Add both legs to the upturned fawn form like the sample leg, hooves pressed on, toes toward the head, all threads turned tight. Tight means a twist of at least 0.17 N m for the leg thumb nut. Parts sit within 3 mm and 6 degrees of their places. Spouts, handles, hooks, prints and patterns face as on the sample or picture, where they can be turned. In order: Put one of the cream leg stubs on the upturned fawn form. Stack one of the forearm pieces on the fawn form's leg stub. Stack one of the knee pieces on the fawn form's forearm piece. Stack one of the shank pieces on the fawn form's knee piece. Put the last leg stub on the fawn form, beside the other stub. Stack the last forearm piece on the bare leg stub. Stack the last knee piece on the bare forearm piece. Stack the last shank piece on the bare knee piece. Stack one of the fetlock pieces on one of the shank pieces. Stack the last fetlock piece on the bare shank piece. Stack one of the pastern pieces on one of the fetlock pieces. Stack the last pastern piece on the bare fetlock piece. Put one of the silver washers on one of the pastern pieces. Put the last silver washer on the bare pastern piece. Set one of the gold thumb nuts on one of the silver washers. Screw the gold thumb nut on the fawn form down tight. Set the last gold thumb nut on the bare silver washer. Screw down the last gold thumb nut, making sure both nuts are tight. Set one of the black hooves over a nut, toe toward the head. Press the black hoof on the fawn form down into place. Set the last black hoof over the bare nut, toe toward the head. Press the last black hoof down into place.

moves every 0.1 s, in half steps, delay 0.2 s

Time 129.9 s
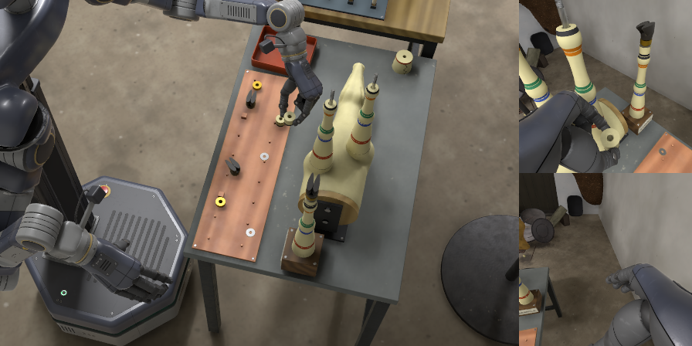C562 R449851389534587536572500431096t515488623i521606624m504606625r487607622l472604602e369871394 L526880496471587460419500558011t516472624i516438626m507455562r490457556l478458551e460867569

L555410519500478500500e548442508
L553408518500480500500
L555408519500480500500
L556408517500480500500
L556410517501478498500
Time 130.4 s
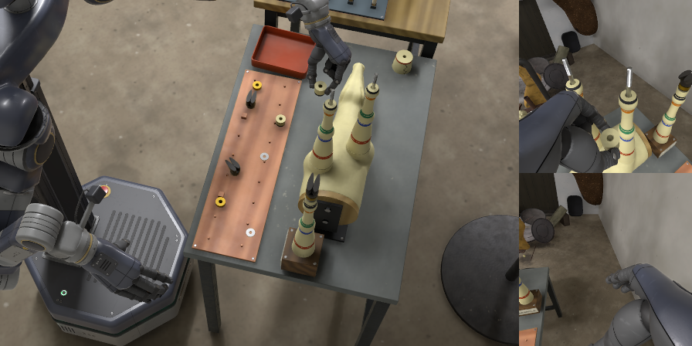C562 R449851389534587536572500431096t515488623i521606624m504606625r487607622l472604602e369871394 L541857500478586455410500543011t516472624i516438626m507455562r490457556l478458551e470854571

L558414511501478498500
L560428497500478500500e539430479
L561448481500478500500e532438473
L554470472501482498500
L543490468501486498500
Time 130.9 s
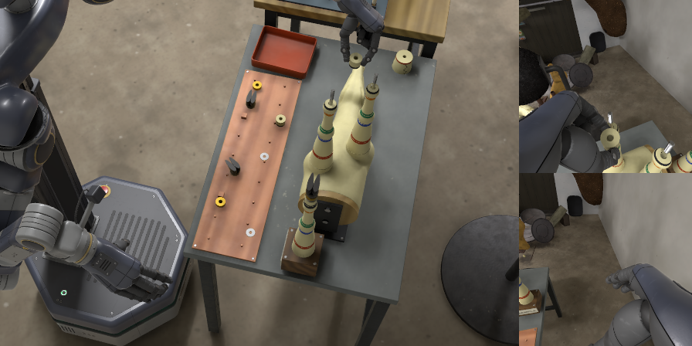C562 R449851390534587536572500431096t515488623i521606624m504606625r487607622l472604602e369871394 L560834500488587451402499522011t516472624i516438626m507455562r490457556l478458551e484832566

L527500475499490497500
L515500486499494497500
hold
L499500502
hold
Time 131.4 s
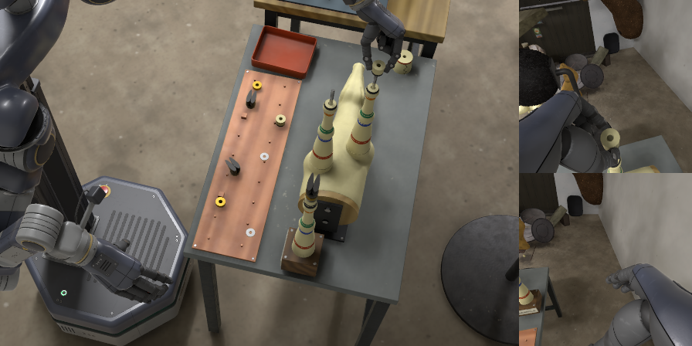C562 R449851389534587536572500431096t515488623i521606624m504606625r487607622l472604602e369871394 L567833495493587450401500515011t516472624i516438626m507455562r490457556l478458551e487829560

L497500501
hold
L496502501
L495506503499500502500
L497510503
L497510503
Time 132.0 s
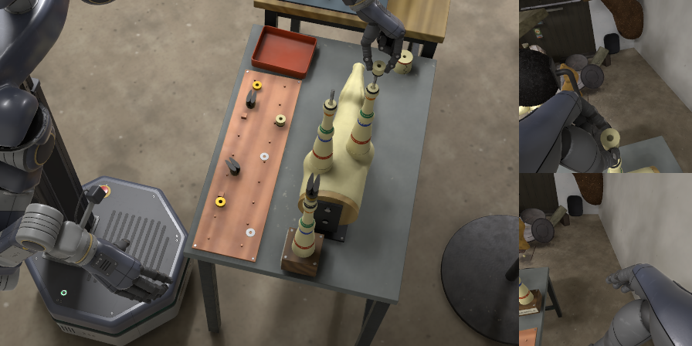C562 R449851389534587536572500431096t515488623i521606624m504606625r487607622l472604602e369871394 L567833495493587450401500515011t516472624i516438626m507455562r490457556l478458551e487829560

L497510503
L497508501
hold
hold
hold
